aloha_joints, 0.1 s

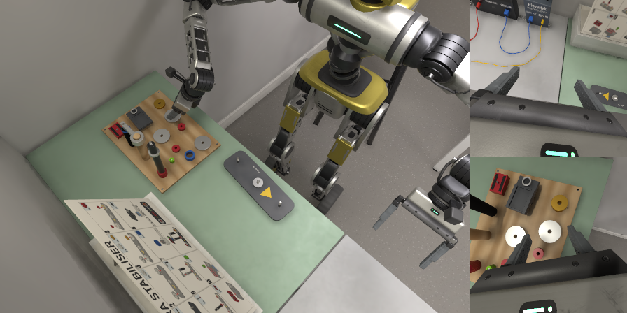R joints 46 64 -73 112 -146 91 118, 403 -392 62, 22 -50 -84, -91 -41 1, 72. L joints -22 68 29 128 -119 66 21, 428 383 245, 69 -6 -72, -10 -99 -1, 110. Torso joints 473. Base. Camera 824 224 1004, -38 -31 -87, -64 77 1
[-0.378, 1.189, 0.514, 2.234, -2.074, 1.154, 0.372, 1.00, 0.803, 1.116, -1.280, 1.946, -2.550, 1.581, 2.058, 0.65, 0.473, 0.000, 0.000, 0.000]

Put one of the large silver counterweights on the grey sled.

[-0.378, 1.189, 0.514, 2.234, -2.074, 1.154, 0.372, 1.00, 0.782, 1.099, -1.290, 1.925, -2.572, 1.560, 2.072, 0.65, 0.473, 0.000, 0.000, 0.000]
